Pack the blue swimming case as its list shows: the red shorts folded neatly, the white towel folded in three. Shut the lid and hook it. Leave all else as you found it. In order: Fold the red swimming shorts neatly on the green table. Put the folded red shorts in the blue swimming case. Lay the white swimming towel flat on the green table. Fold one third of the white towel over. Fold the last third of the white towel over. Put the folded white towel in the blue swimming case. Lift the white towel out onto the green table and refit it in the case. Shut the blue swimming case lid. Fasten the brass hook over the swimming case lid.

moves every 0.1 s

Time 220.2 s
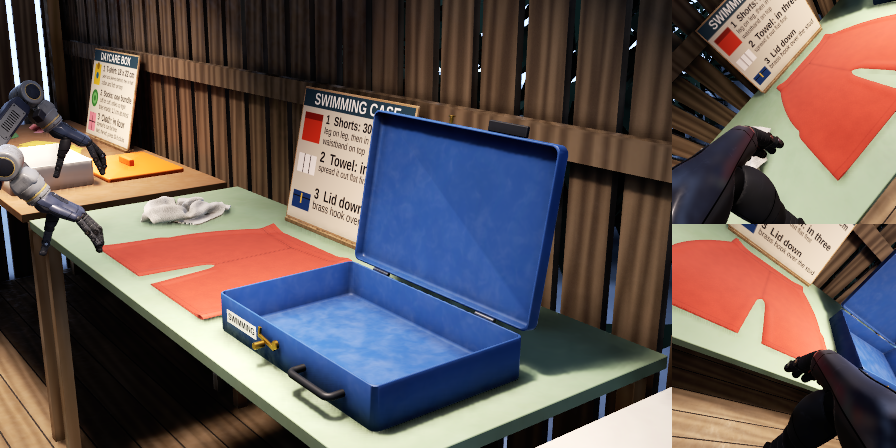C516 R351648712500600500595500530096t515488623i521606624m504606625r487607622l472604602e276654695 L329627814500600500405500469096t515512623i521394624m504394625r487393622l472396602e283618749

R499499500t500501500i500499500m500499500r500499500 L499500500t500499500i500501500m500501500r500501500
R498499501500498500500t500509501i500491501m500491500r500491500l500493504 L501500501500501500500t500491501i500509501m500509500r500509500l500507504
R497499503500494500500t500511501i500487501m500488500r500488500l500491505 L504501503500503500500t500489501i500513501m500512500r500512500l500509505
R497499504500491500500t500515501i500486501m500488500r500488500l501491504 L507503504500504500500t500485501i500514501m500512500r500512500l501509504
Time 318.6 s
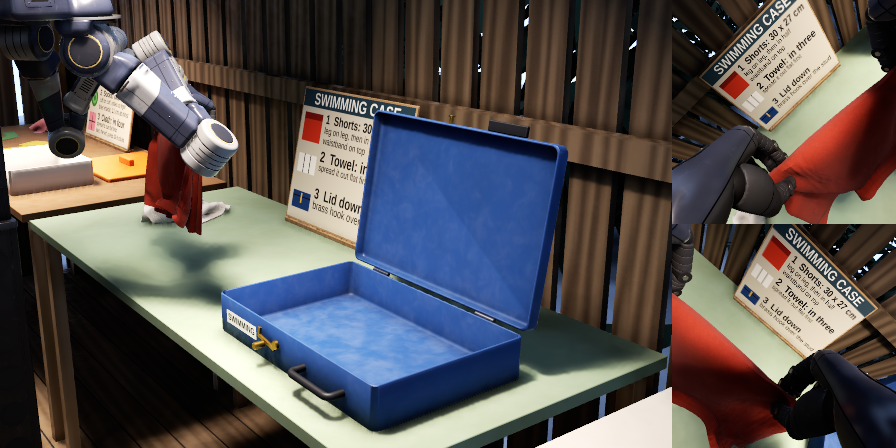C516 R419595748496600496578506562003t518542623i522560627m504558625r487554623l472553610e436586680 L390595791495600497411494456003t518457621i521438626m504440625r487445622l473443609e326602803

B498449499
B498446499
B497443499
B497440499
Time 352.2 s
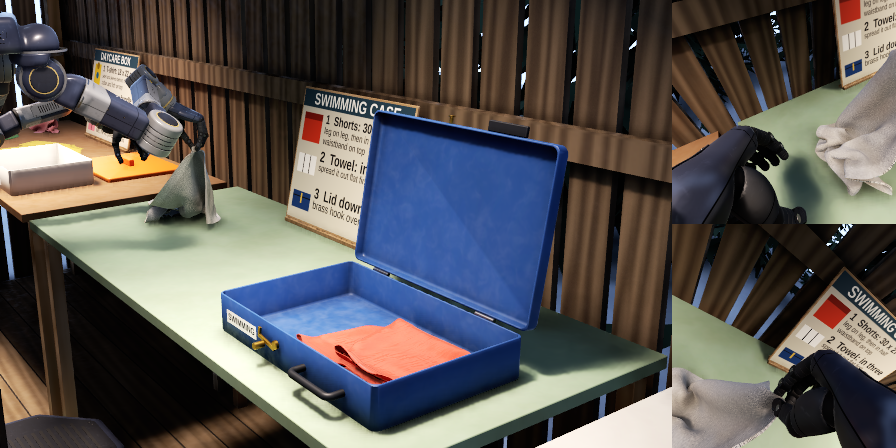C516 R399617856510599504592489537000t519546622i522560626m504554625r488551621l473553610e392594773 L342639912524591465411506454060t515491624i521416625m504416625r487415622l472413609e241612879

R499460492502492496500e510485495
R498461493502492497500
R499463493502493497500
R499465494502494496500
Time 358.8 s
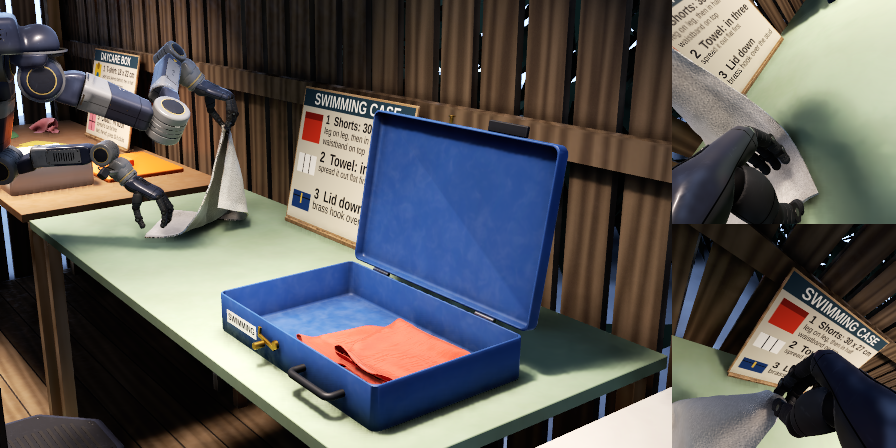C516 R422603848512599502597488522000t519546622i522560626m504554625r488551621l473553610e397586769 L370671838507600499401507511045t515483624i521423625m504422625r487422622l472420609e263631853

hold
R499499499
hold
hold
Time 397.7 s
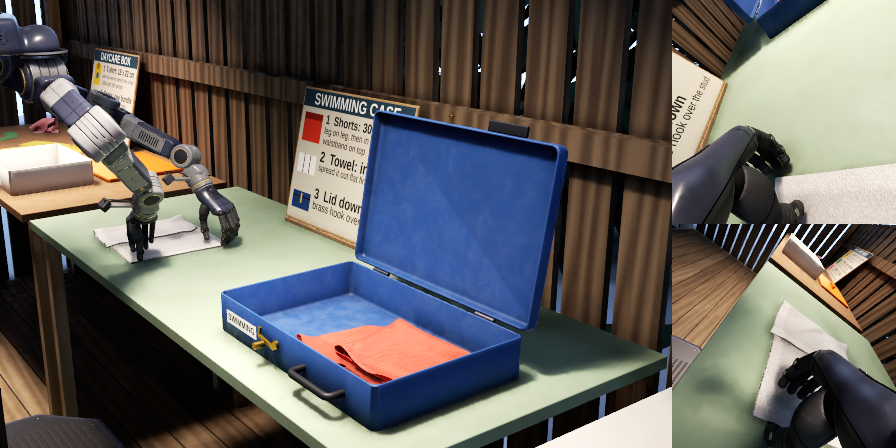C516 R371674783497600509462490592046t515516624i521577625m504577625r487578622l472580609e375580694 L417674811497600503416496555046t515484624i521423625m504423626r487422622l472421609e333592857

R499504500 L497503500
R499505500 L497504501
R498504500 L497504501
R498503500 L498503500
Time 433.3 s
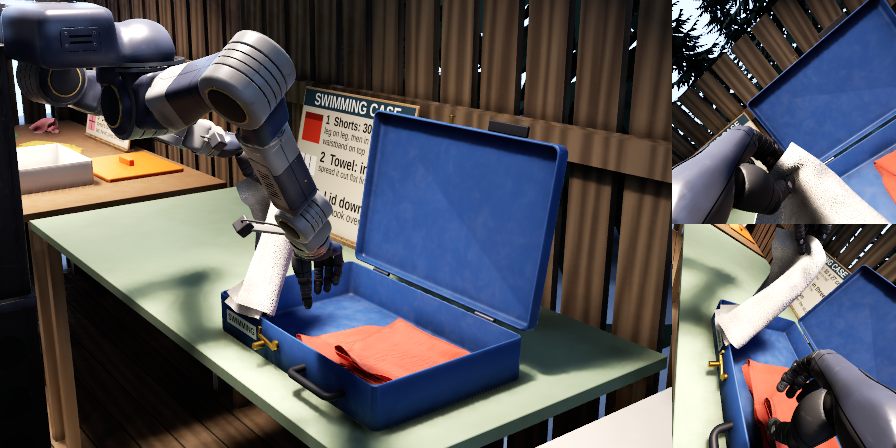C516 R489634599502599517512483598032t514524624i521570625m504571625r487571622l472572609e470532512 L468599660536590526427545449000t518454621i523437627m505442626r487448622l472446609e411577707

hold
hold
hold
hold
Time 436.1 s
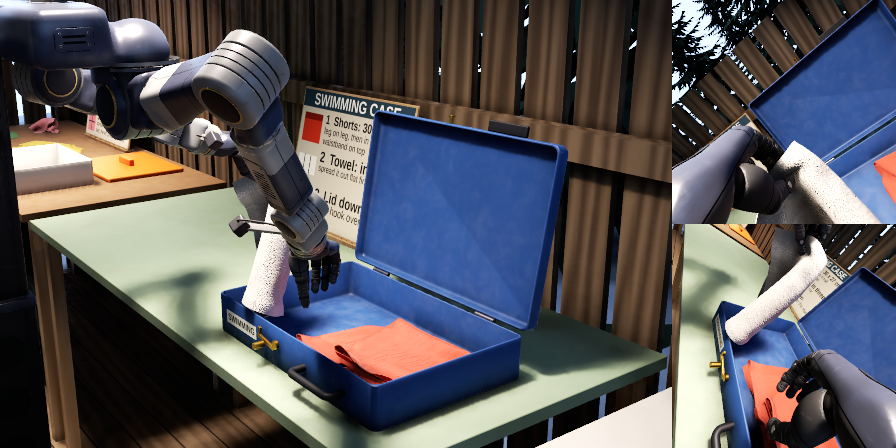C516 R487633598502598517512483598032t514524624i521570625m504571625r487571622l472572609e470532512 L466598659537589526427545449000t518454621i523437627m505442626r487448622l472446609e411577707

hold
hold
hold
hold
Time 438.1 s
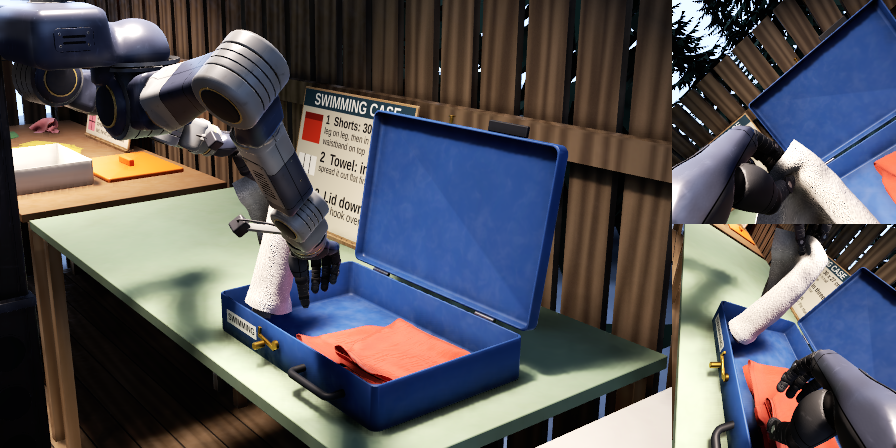C516 R487633598502598517512483598032t514524624i521570625m504571625r487571622l472572609e470532512 L466598659537589526427545449000t518454621i523437627m505442626r487448622l472446609e411577707

hold
hold
hold
hold
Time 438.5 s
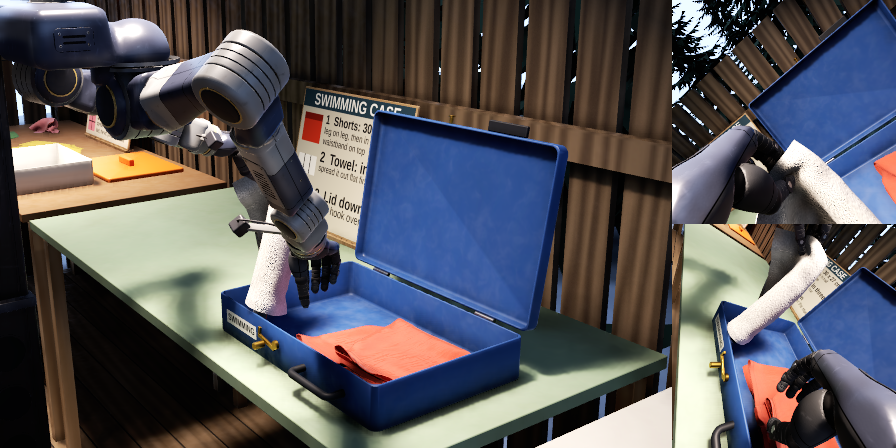C516 R487633598502598517512483598032t514524624i521570625m504571625r487571622l472572609e470532512 L466598659537589526427545449000t518454621i523437627m505442626r487448622l472446609e411577707

hold
hold
hold
hold
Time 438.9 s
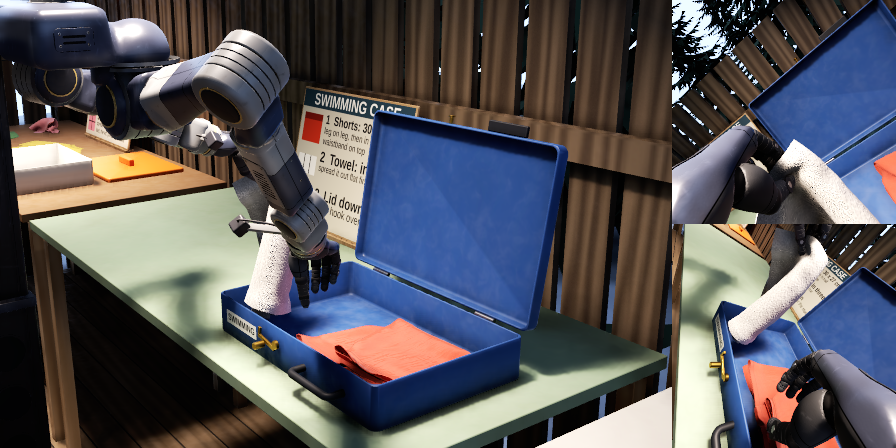C516 R487633598502598517512483598032t514524624i521570625m504571625r487571622l472572609e470532512 L466598659537589526427545449000t518454621i523437627m505442626r487448622l472446609e411577707

hold
hold
hold
hold
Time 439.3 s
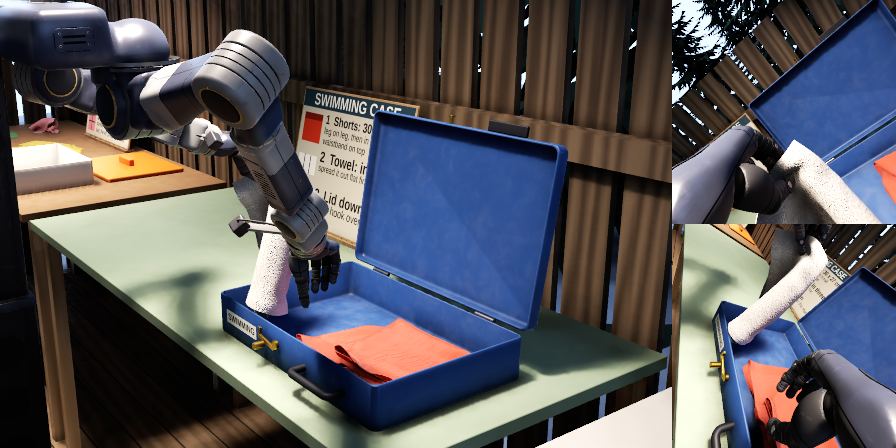C516 R487633598502598517512483598032t514524624i521570625m504571625r487571622l472572609e470532512 L466598659537589526427545449000t518454621i522437627m505442626r487448622l472446609e411577707

hold
hold
hold
hold
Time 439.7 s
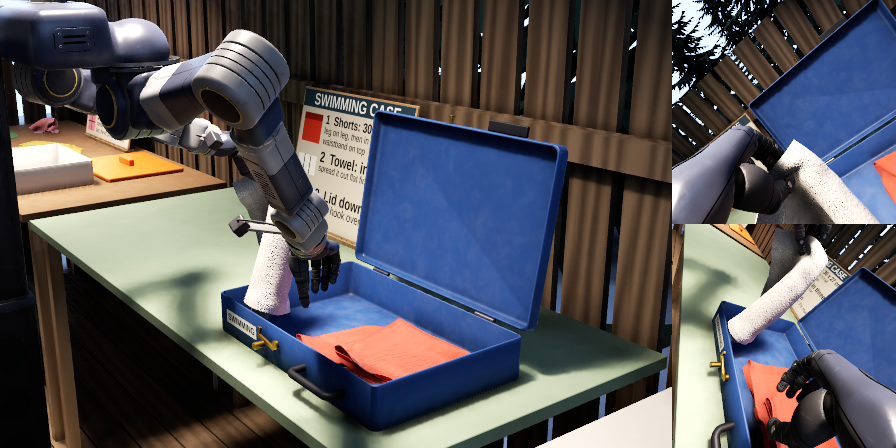C516 R487633598502598517512483598032t514524624i521570625m504571625r487571622l472572609e470532512 L466598659537589526427545449000t518454621i523437627m505442626r487448622l472446609e411577707

hold
hold
hold
hold
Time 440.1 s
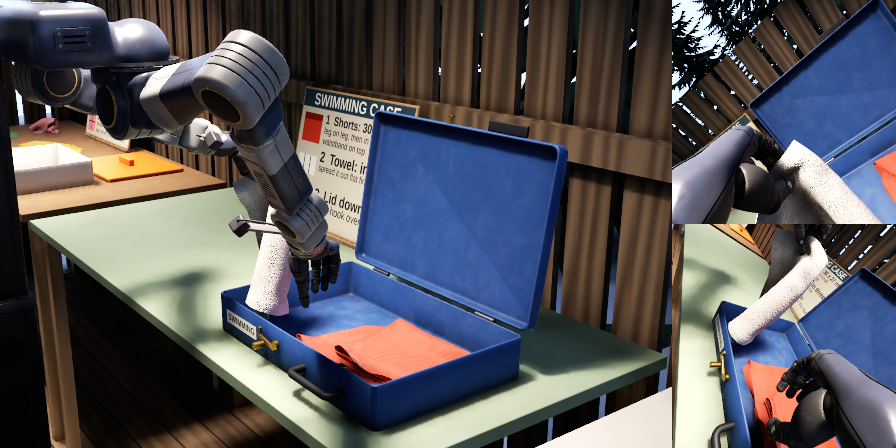C516 R487633598502598517512483598032t514524624i521570625m504571625r487571622l472572609e470532512 L466598659537589526427545449000t518454621i523437627m505442626r487448622l472446609e411577707

hold
hold
hold
hold
hold
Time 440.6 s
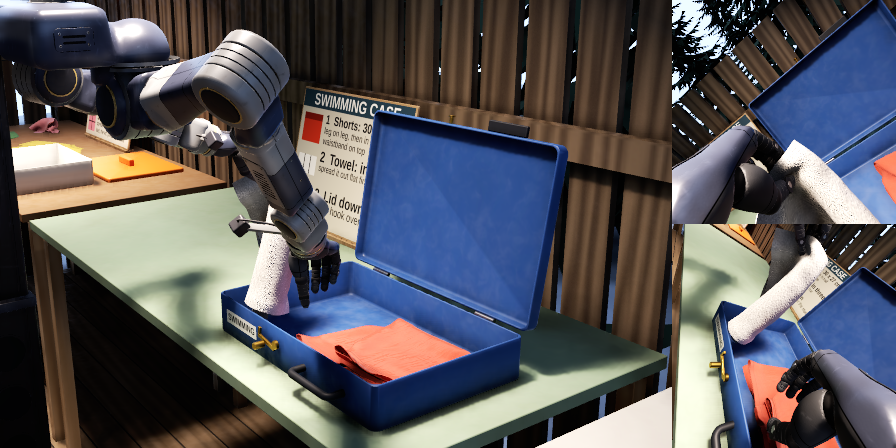C516 R487633598502598517512483598032t514524624i521570625m504571625r487571622l472572609e470532512 L466598659537589526427545449000t518454621i523437627m505442626r487448622l472446609e411577707

hold
hold
R499495501e501496501 L498495500e500496500
R499488501e501489501 L498488500e500488500
R498481500e501482501 L498481500e500482500
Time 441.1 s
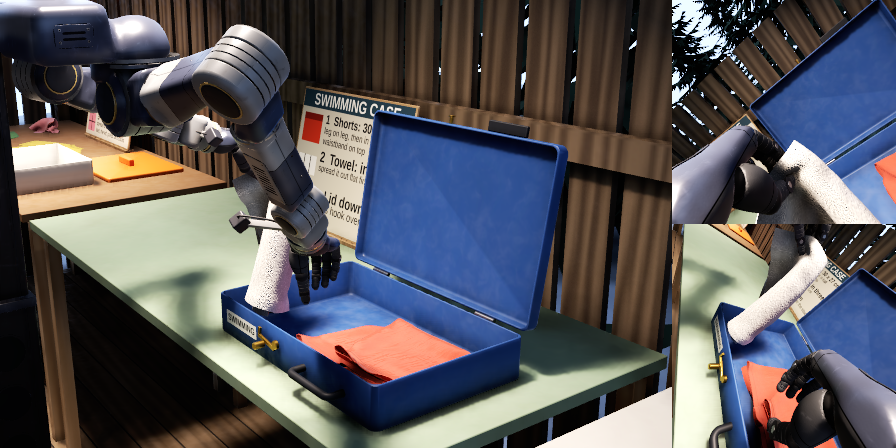C516 R487631598502598517512483598032t514524624i521570625m504571625r487571622l472572609e470529512 L466596659537589526427545449000t518454621i523437627m505442626r487448622l472446609e411575707

R498480500e501481501 L498480500e499480500
R498484500e501485501 L498484500e499483501
R498492500 L498492501e499491501
hold
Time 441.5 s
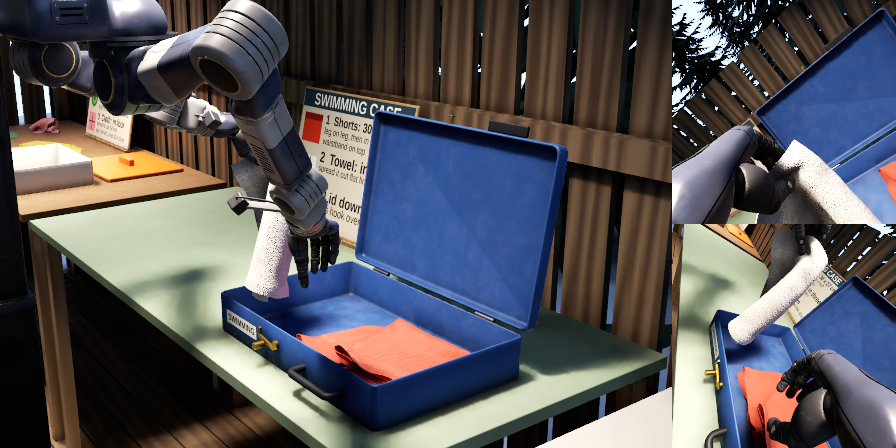C516 R487624598502598517512483598032t514524624i521570625m504571625r487571622l472572609e470523512 L465590659537589526427545449000t518454621i523437627m505442626r487448622l472446609e411568707

L499499500
hold
hold
hold
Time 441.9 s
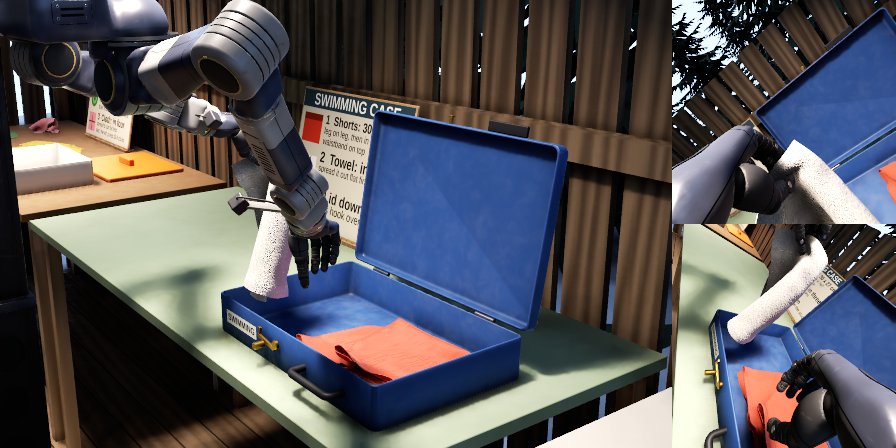C516 R487624598502598517512483598032t514524624i521570625m504571625r487571622l472572609e470523512 L466590659537589526427545449000t518454621i523437627m505442626r487448622l472446609e411568707

hold
B497500500
B487500500
B471500501
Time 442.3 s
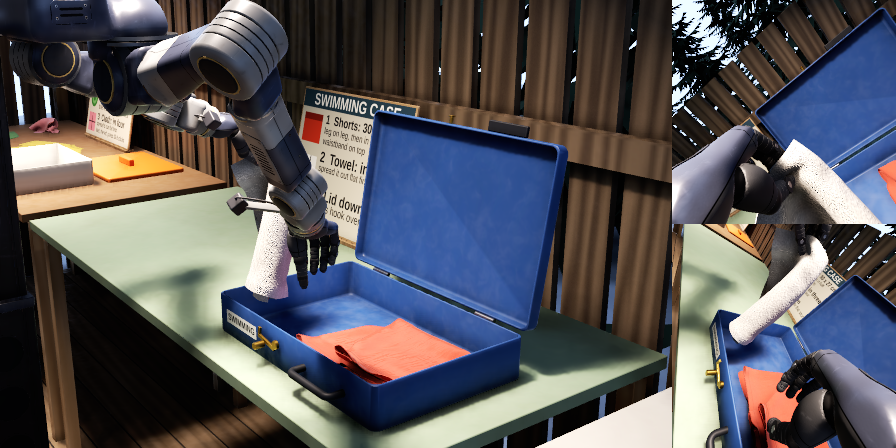C516 R486625598502599517512483598032t514524624i521570625m504571625r487571622l472572609e468523511 L465590658537589526427545449000t518455621i522437627m505442626r487448622l472446609e410568706

B458500501
B453500501
R494497497 B457500500
B468500500
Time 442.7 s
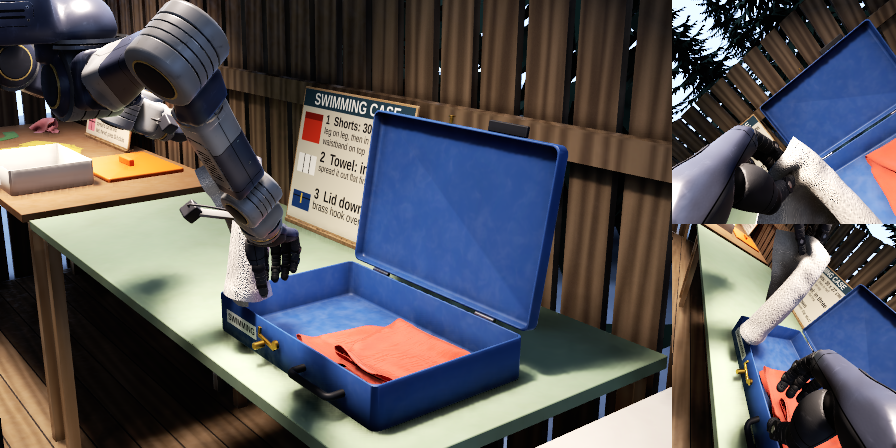C516 R468623585503598518512482598032t514524624i521570625m504571625r487571622l472572609e452523500 L446589645538589527427546449000t518454621i523437627m505442626r487448622l472446609e394568694

B485500500
hold
hold
hold
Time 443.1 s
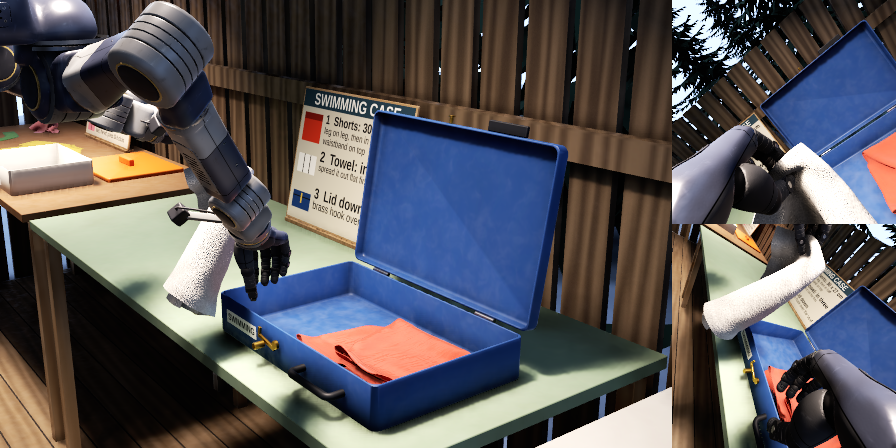C516 R466624584503598517512482598032t514524624i521570625m504571625r487571622l472572609e451523498 L445589644537589526427546449000t518454621i523437627m505442626r487448622l472446609e390568693

hold
hold
L493497496
hold
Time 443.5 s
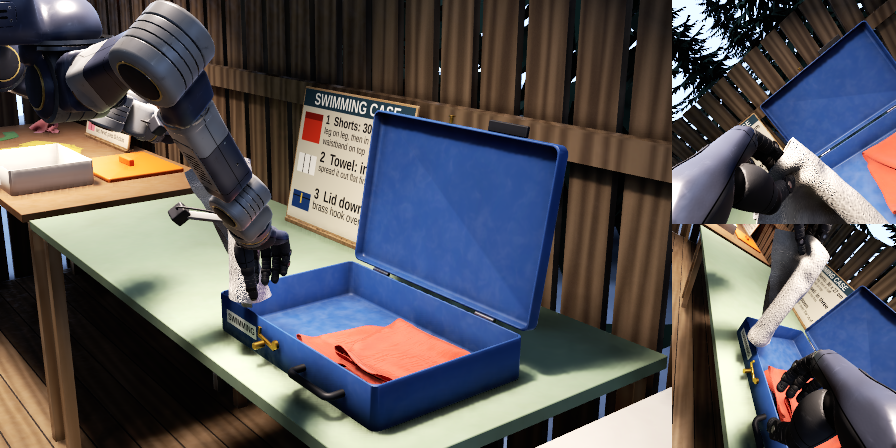C516 R466624584503598517512482598032t514524624i521570625m504571625r487571622l472572609e450523498 L444589644537589526427546449000t518455621i523437627m505442626r487448622l472446609e391568693

hold
hold
hold
hold
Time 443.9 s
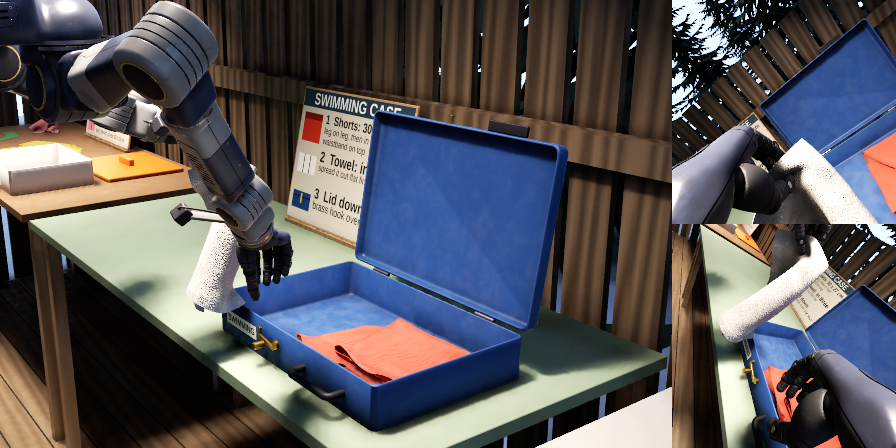C516 R467624584502598517512483598032t514524624i521570625m504571625r487571622l472572609e450523498 L446590645537589526427545449000t518455621i523437627m505442626r487448622l472446609e391568693

R496500498 L496500498
R497506499e501507500 L497506499e500507500
R499515500e501516501 L498515500e500516500
R500522501e502522501 L499522501e499522500
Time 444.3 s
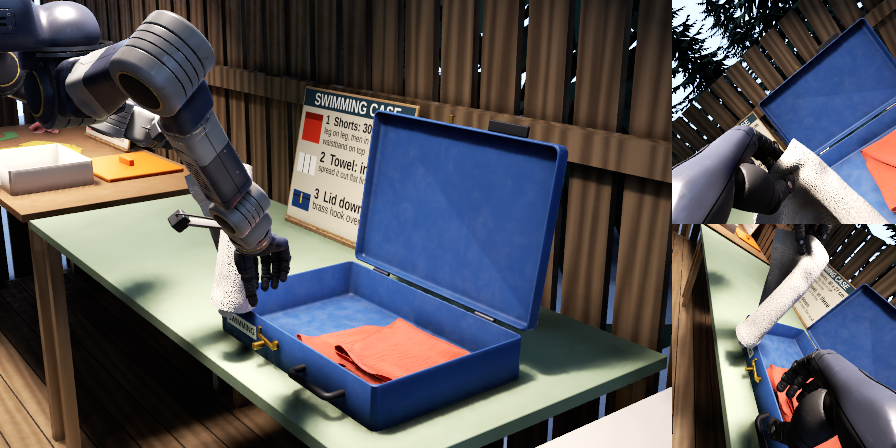C516 R466628584503598517512483598032t514524624i521570625m504571625r487571622l472572609e450527498 L445593644537589526427545449000t518455621i523437627m505442626r487448622l472446609e391572693

R500525501e502526500 L500525501e498523501
R499523500e501524500 L499523501e499521500
R498520500e501521500 L497521500e500521500
R497519500e501520501 L497520500e500521500
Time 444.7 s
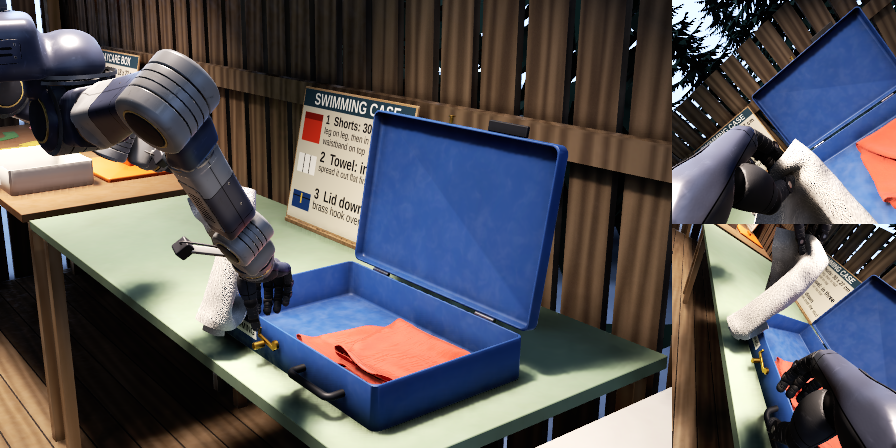C516 R467638584502598517512483598032t514524624i521570625m504571625r487571622l472572609e450537498 L445604645537589526427545449000t518455621i523437627m505442626r487448622l472446609e390581693

R498518500e501519501 L498518500e500520500
R498512500e500513501 L499512500e502517500
R499504501
hold
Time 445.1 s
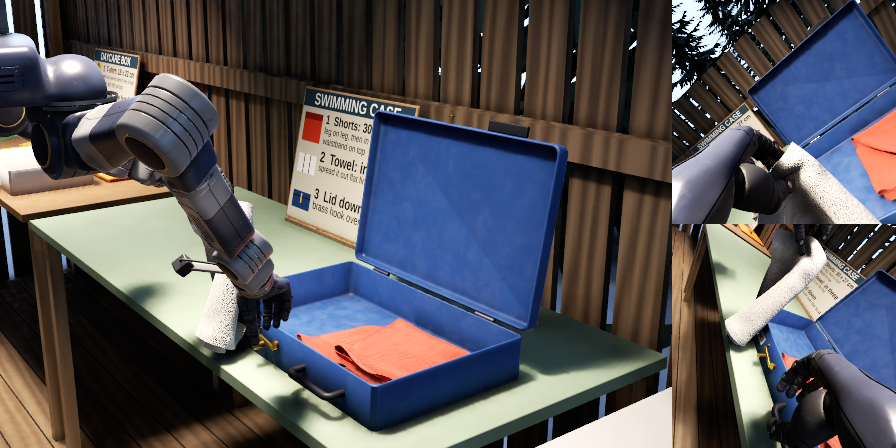C516 R466644584502598517512483598032t514524624i521570625m504571625r487571622l472572609e450543498 L445610645537589526427545449000t518455621i523437627m505442626r487448622l472446609e391588693

hold
hold
hold
hold
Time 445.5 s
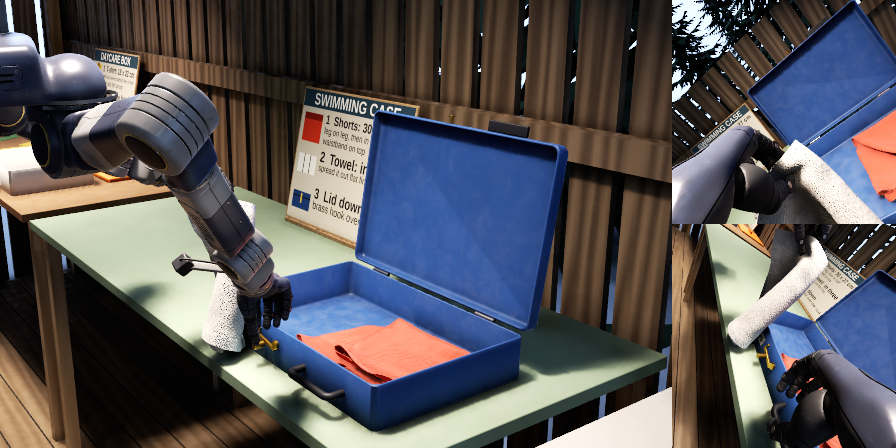C516 R466644584502598517512483598032t514524624i521570625m504571625r487571622l472572609e450543498 L445609644537589526427545449000t518455621i523437627m505442626r487448622l472446609e391588693

R499500500
hold
hold
hold
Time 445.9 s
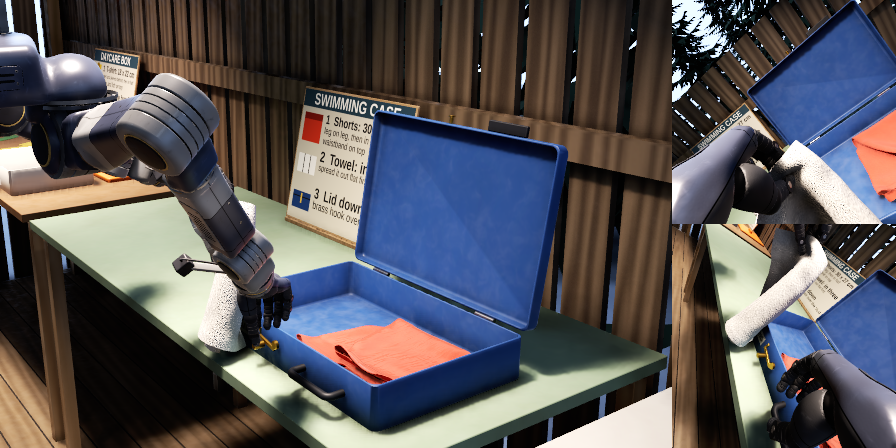C516 R466644584502598517512483598032t514524624i521570625m504571625r487571622l472572609e450543498 L445609644537589526427545449000t518455621i523437627m505442626r487448622l472446609e391588693

hold
hold
hold
hold
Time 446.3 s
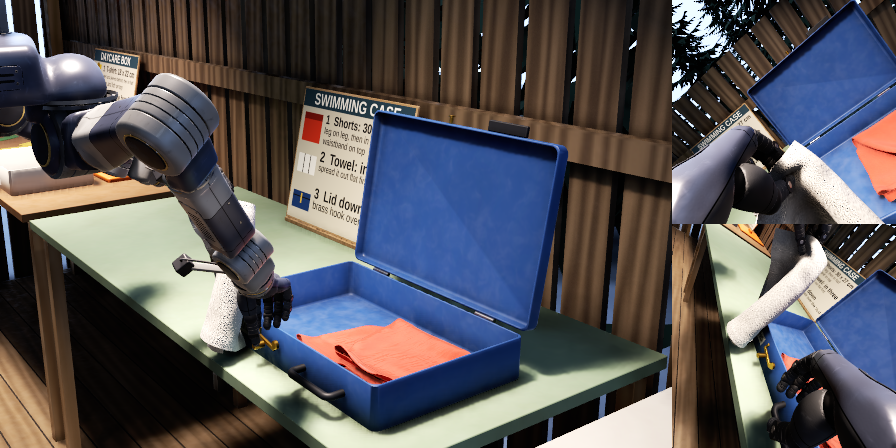C516 R466644584502598517512483598032t514524624i521570625m504571625r487571622l472572609e450543498 L445609644537589526427545449000t518455621i523437627m505442626r487448622l472446609e391588693

hold
hold
B502500500
B512501500
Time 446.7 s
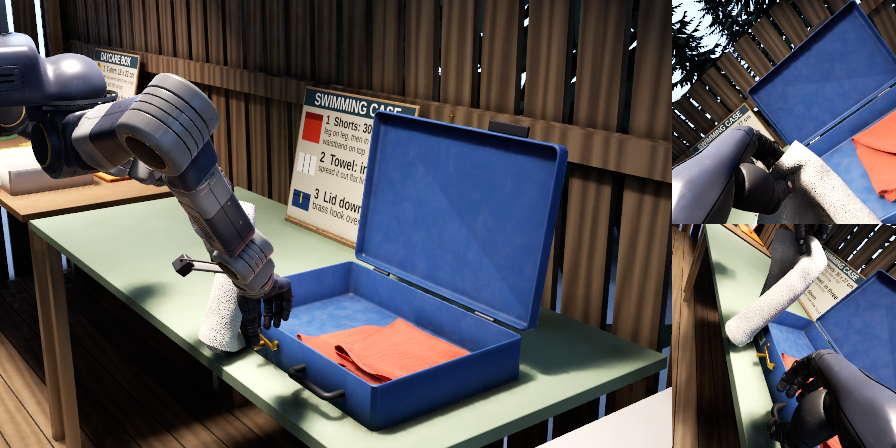C516 R467644584502598517512483598032t514524624i521570625m504571625r487571622l472572609e450543498 L445609644537589526427545449000t518455621i523437627m505442626r487448622l472446609e391588693

B525503500
B537504500
B543504501
B542504501
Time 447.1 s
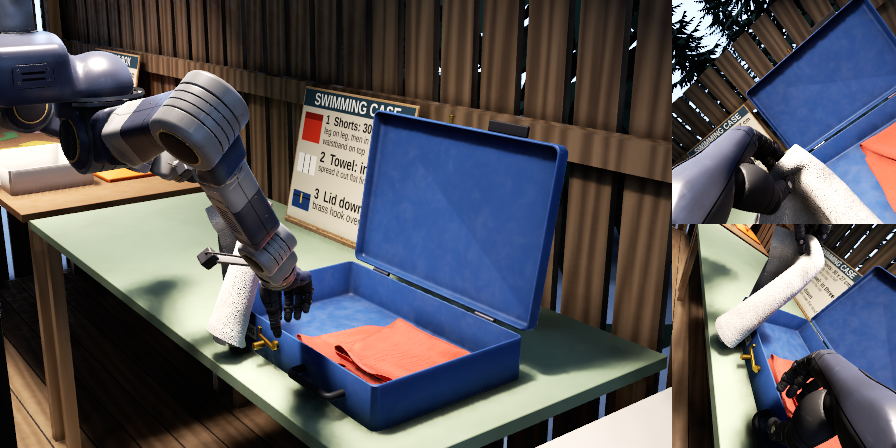C516 R477644594503598517512482598032t514524624i521570625m504571625r487571622l472572609e462543508 L456609654537589526427546449000t518454621i523437627m505442626r487448622l472446609e402588703

B536503500
B524502500
B510501500
hold
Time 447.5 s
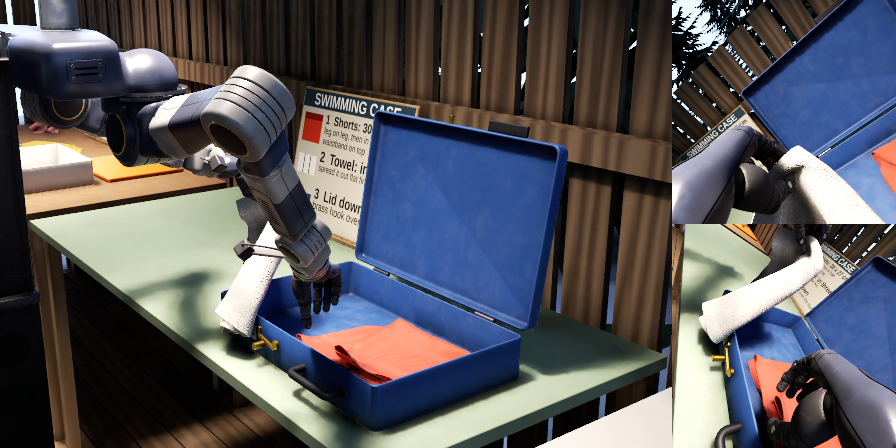C516 R487644602502599517512483598032t514524624i521570625m504571625r487571622l472572609e469543515 L466610663537589526427545448000t518454621i523437627m505442626r487448622l472446609e411588710

R495498498
hold
hold
hold
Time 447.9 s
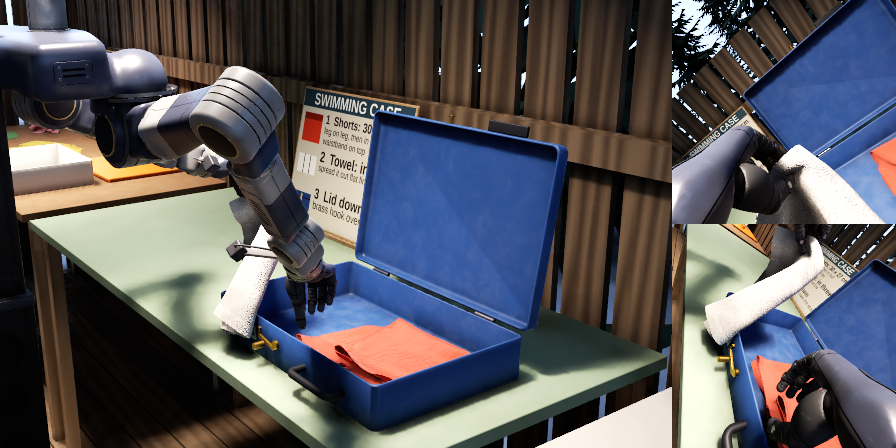C516 R485644601503598517512482598032t514524624i521570625m504571625r487571622l472572609e470543515 L464609661537589526427546449000t518454621i523437627m505442626r487448622l472446609e410588709

hold
hold
hold
hold
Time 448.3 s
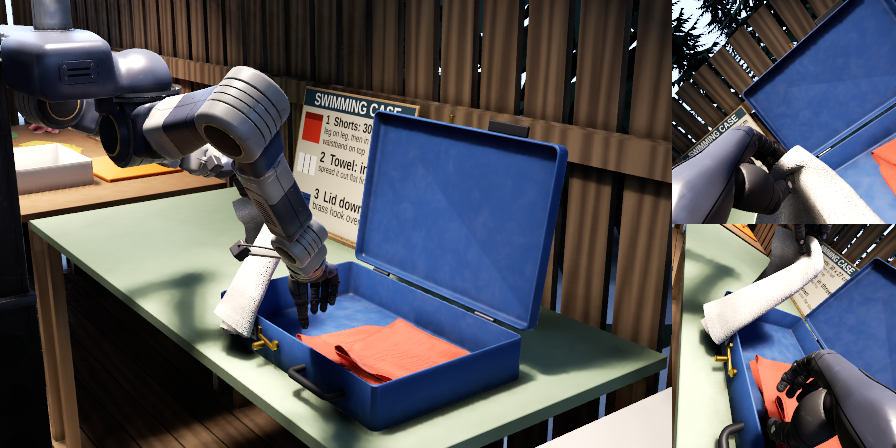C516 R486644601502598517512483598032t514524624i521570625m504571625r487571622l472572609e470543515 L464609662537589526427545449000t518454621i523437627m505442626r487448622l472446609e410588710

hold
hold
hold
hold
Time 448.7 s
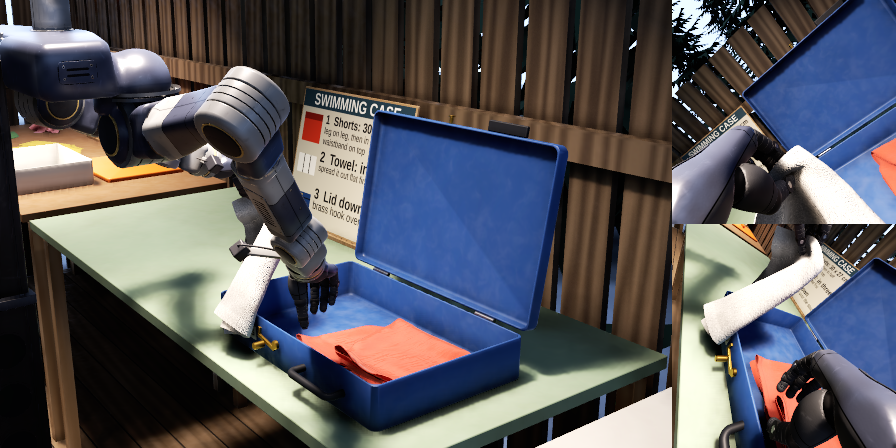C516 R486644601502598517512483598032t514524624i521570625m504571625r487571622l472572609e470543515 L465609662537589526427545449000t518454621i523437627m505442626r487448622l472446609e410588710

hold
hold
hold
L504502504499500501500
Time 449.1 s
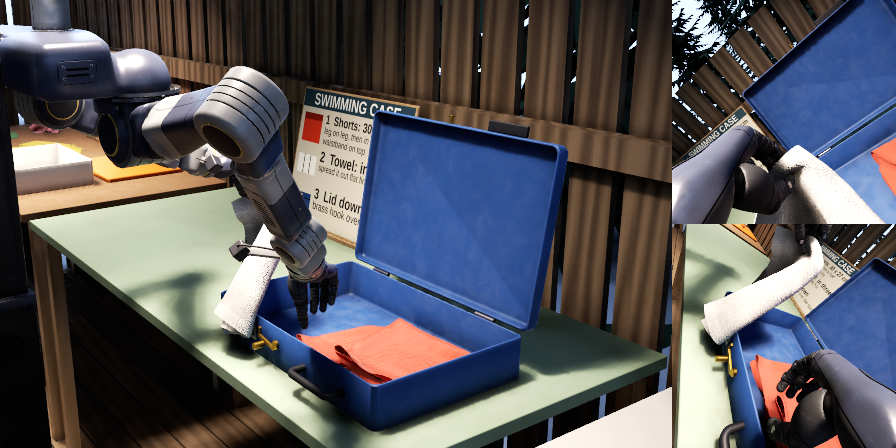C516 R486644601502598517512483598032t514524624i521570625m504571625r487571622l472572609e470543515 L464609661537589526427545449000t518454621i523437627m505442626r487448622l472446609e410588710

L510505508497500503500
L512508510496500505500
L514509511496500505500
L515511511496500506500
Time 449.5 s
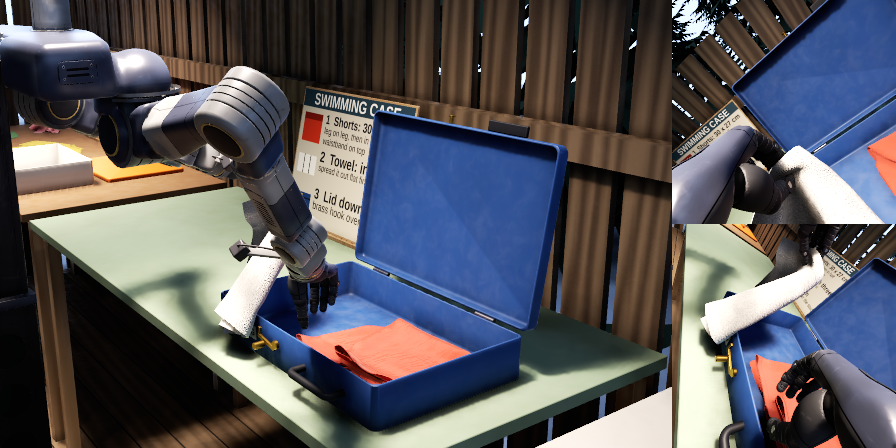C516 R486644601502598517512483598032t514524624i521570625m504571625r487571622l472572609e470543515 L470613665531593522424538447000t518455621i522438627m505442626r487448622l472446609e407589712

L516513511496500506500t501478489e494499506
L516515512496501506500
L516516512495500506500
L515517511495500506500
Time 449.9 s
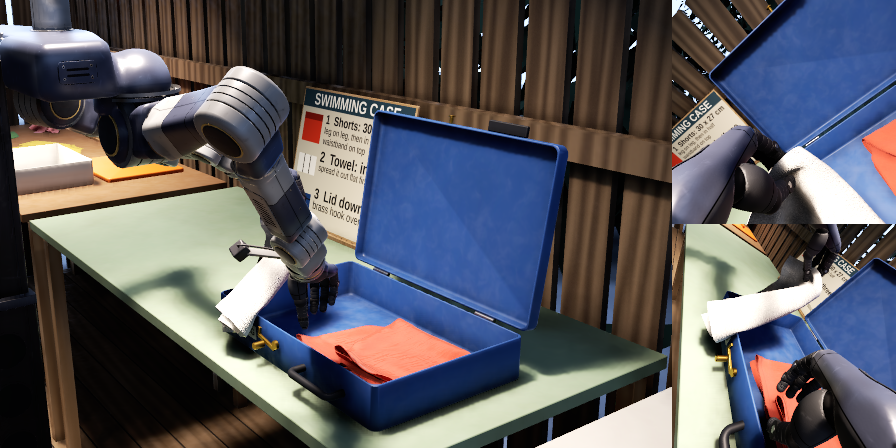C516 R486644601502598517512483598032t514524624i521570625m504571625r487571622l472572609e470543515 L478620670521596515421526445000t518455622i522438627m505442626r487448622l472446609e404590714

L514518511496500506500
L513519510496500506500r500501500
L512519509496500505500e499501500
L511518508496500504500
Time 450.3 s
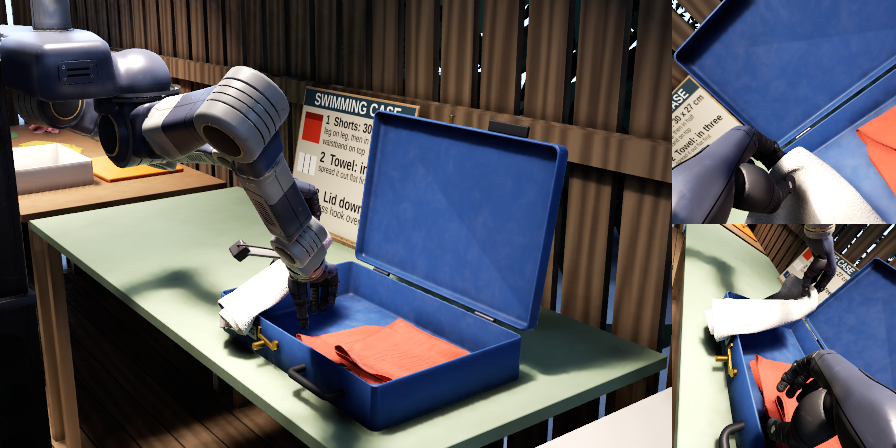C516 R486644601502598517512483598032t514524624i521570625m504571625r487571622l472572609e470543515 L484629674512599509419515443000t518455622i522438627m505442626r487449622l472446609e403591713

L509517508497500504500
L507515506497500504500
L505512504498500503500
L502507502
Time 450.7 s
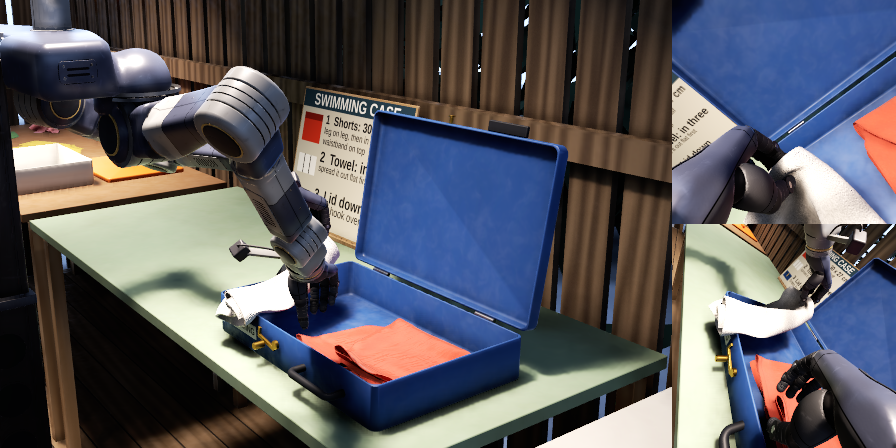C516 R486644601502598517512483598032t514524624i521570625m504571625r487571622l472572609e470543515 L487636677506600505418508443000t518455622i522438627m505443626r487449622l472446609e404592712

hold
hold
L498499500499500500500
hold
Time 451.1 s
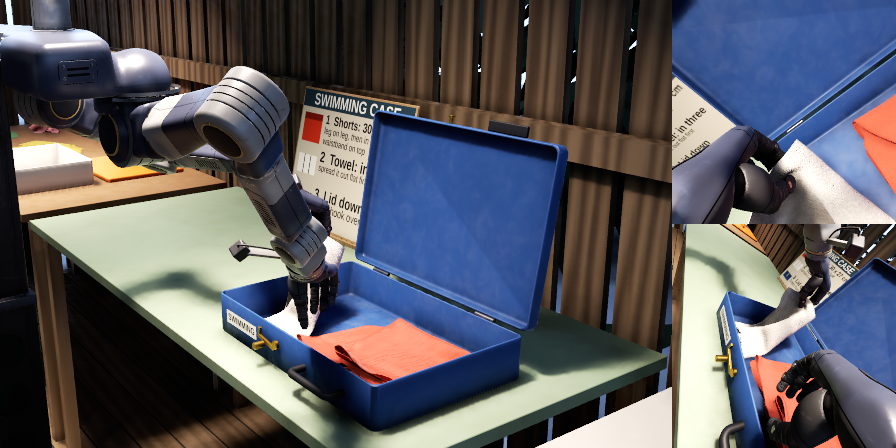C516 R486644601502598517512483598032t514524624i521570625m504571625r487571622l472572609e470543515 L488637677506600505418507443000t518455622i522438627m505443626r487449622l472446609e403593712

L498499501500500500500
hold
L499499500
L499499500
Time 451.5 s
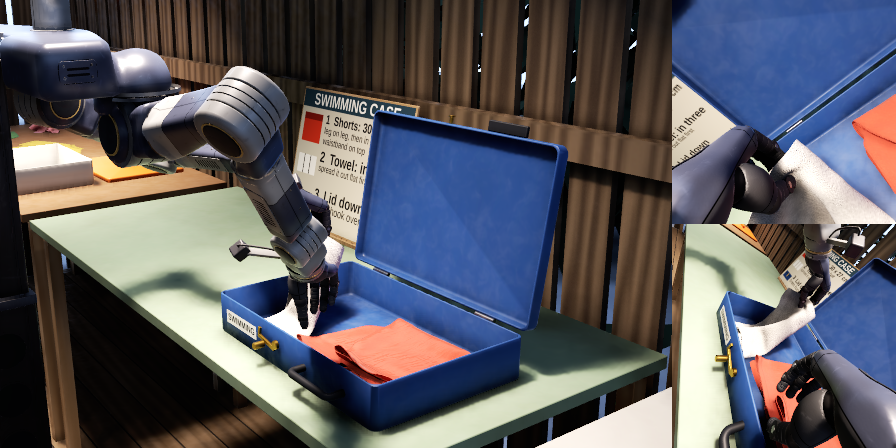C516 R486644601502598517512483598032t514524624i521570625m504571625r487571622l472572609e470543515 L488637677506600504418507443000t518455622i522438627m505443626r487449622l472446609e403593712

hold
hold
hold
hold
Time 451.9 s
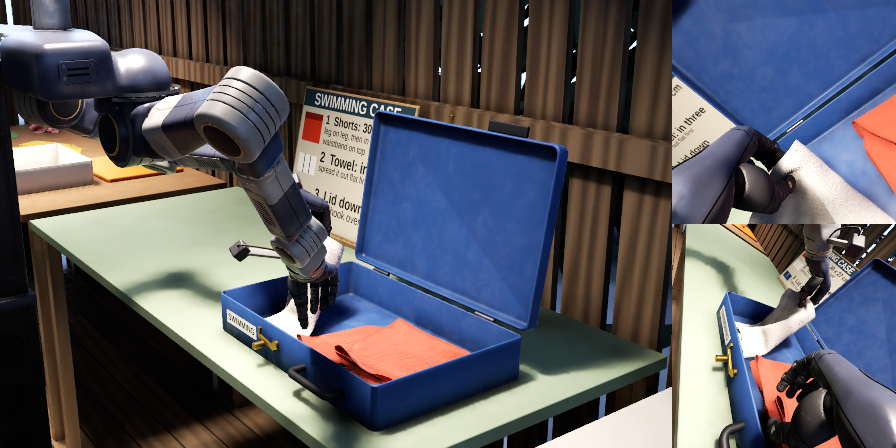C516 R486644601502598517512483598032t514524624i521570625m504571625r487571622l472572609e470543515 L488636677506600504418507443000t518455622i522438627m505443626r487449622l472446609e403593712

hold
hold
hold
hold
hold
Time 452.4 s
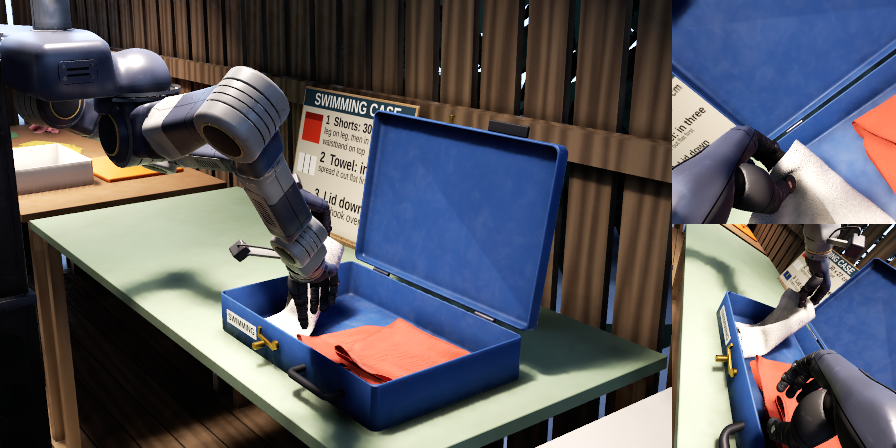C516 R486644601502598517512483598032t514524624i521570625m504571625r487571622l472572609e470543515 L488636677506600504418507443000t518455622i522438627m505443626r487449622l472446609e403593712

L502504503499500501500
L506508505498500502500
L509511506498500503500
L510513507498500503500e505498497
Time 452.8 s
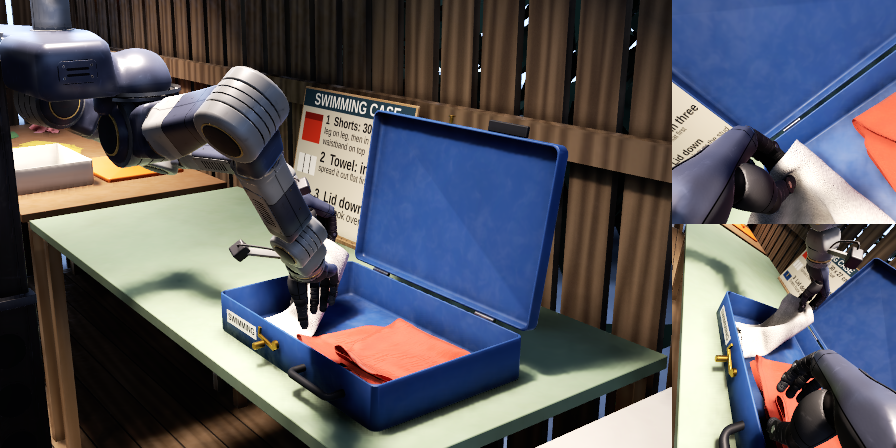C516 R486644601502598517512483598032t514524624i521570625m504571625r487571622l472572609e470543515 L491641679502600502418503443000t518455622i522438627m505443626r487449622l472446609e404593711

L510515508498500503500e505498497
L511516509498500503500
L512518509498500503500
L512519509498500502500
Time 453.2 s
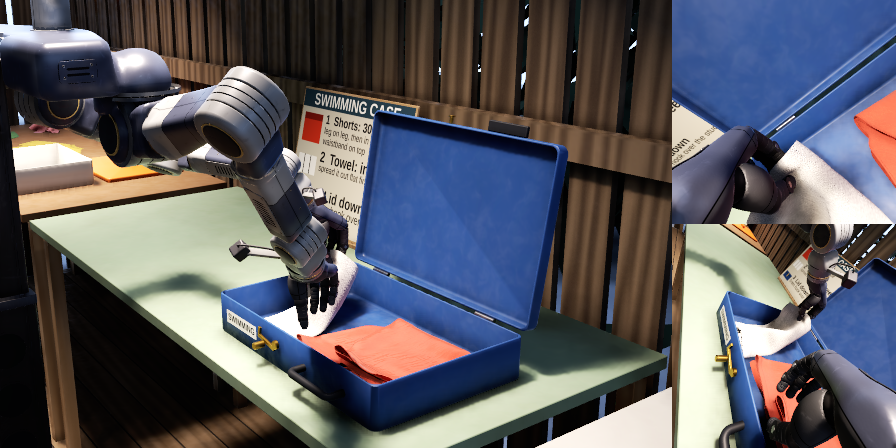C516 R486644601502598517512483598032t514524624i521570625m504571625r487571622l472572609e470543515 L496648682497600499418497443000t518455622i522438627m505443626r487449622l472446609e407593709

L511520509498500502500i497522491
L511520508498500502500
L511520508498500501500
L510520508499500501500
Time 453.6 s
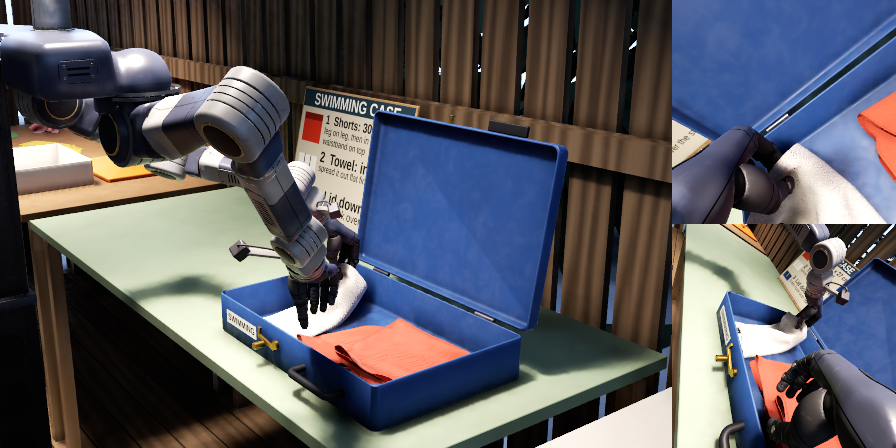C516 R486644601502598517512483598032t514524624i521570625m504571625r487571622l472572609e470543515 L502658686494600496418492443000t516455622i519438627m504443626r487449622l472446609e410595705

L509520507499500501500e510500490
L509519506
L507518506
L505517504501500499500
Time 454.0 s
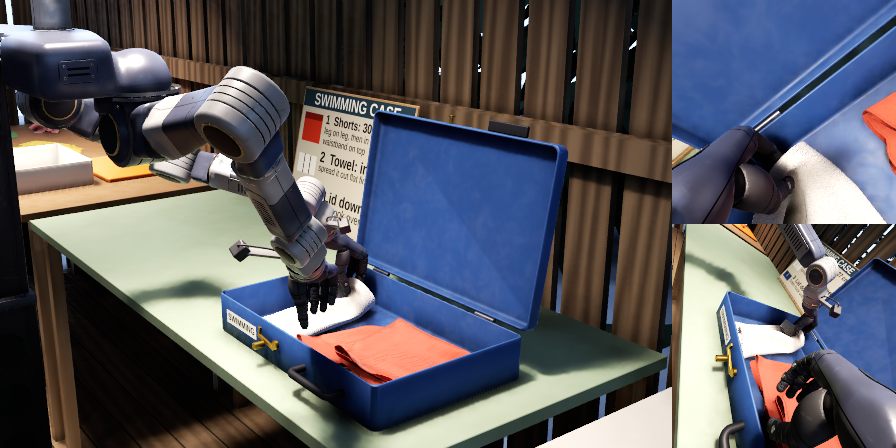C516 R486644601502598517512483598032t514524624i521570625m504571625r487571622l472572609e470543515 L505666689493600495418491443000t516455622i519438627m504443626r487449622l472446609e413596701

L503514504502500498500
L502512503502500497500
L500507501
hold
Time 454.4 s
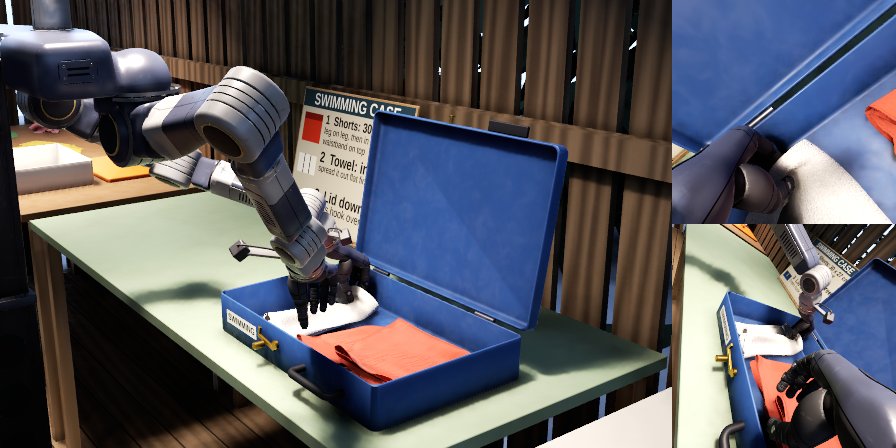C516 R486644601502598517512483598032t514524624i521570625m504571625r487571622l472572609e470543515 L507671690495600497418495443000t516455622i519438627m504443626r487449622l472446609e414597698

hold
hold
hold
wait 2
L499500500501500498500t503478489i501521492
